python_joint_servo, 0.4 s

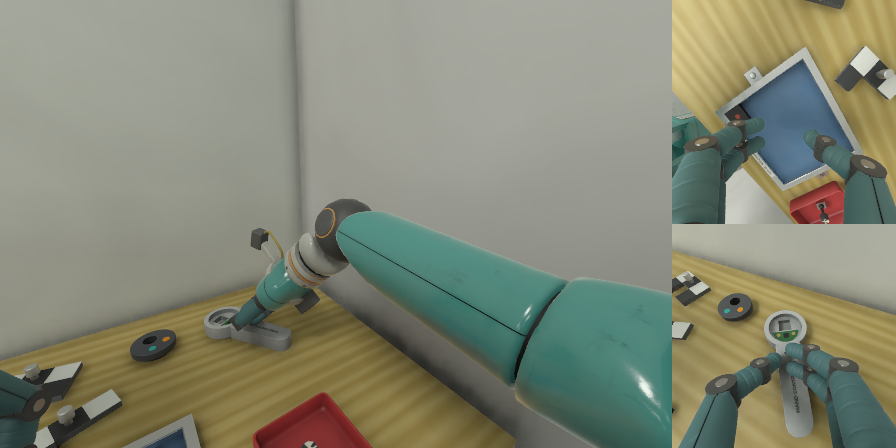R joints 60 -4 -26 48 48 -54 52, 573 176 824, 27 66 -70, 93 -37 1, 3, tips 0 -11 145, 12 10 146, -12 10 146. L joints 49 71 -54 136 -106 89 77, 285 238 866, -3 1 -100, 100 7 -3, 42, tips 0 30 145, 12 -29 146, -12 -28 147. Torso joints 486. Base. Camera 200 7 1089, 95 8 -29, 8 -100 0
right.servo_j([1.045, -0.071, -0.452, 0.842, 0.840, -0.951, 0.913])
right.gripper.move(0.003)
right.move_thumb(0.000, -0.011, 0.145)
right.move_index(0.012, 0.010, 0.146)
right.move_middle(-0.012, 0.010, 0.146)
left.servo_j([0.848, 1.237, -0.943, 2.374, -1.853, 1.560, 1.348])
left.gripper.move(0.042)
left.move_thumb(0.000, 0.030, 0.145)
left.move_index(0.012, -0.029, 0.146)
left.move_middle(-0.012, -0.028, 0.147)
torso.move(0.486)
base.move(0.000, 0.000, 0.000)

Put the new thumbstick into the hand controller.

right.servo_j([1.050, -0.076, -0.450, 0.807, 0.847, -0.943, 0.897])
right.gripper.move(0.009)
right.move_index(0.012, 0.009, 0.147)
right.move_middle(-0.012, 0.022, 0.151)
left.servo_j([0.567, 1.732, -0.871, 2.487, -1.808, 1.187, 0.891])
left.gripper.move(0.041)
left.move_middle(-0.012, -0.029, 0.147)
torso.move(0.485)
